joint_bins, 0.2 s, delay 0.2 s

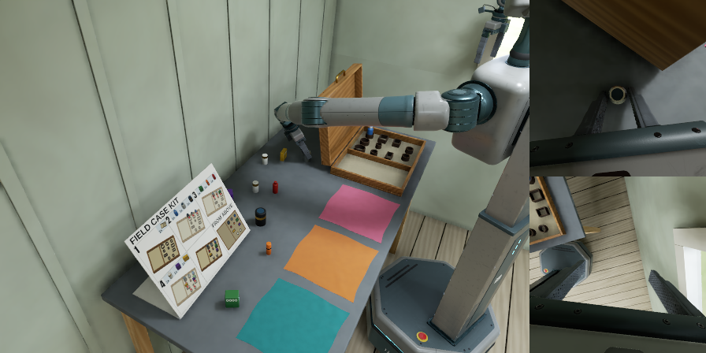R joints 147 89 -123 112 -79 112 -155, 404 -565 401, 0 0 -100, 0 -100 0, 128. L joints 78 37 -109 60 124 -64 -100, 674 267 42, -16 -42 -89, -94 34 0, 44. Torso joints 795. Base. Camera -423 1299 1045, 64 -47 -61, -59 -81 0

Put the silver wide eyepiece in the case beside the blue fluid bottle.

128 128 128 128 128 128 128 255 128 128 128 128 128 128 128 75 128 128 128 128
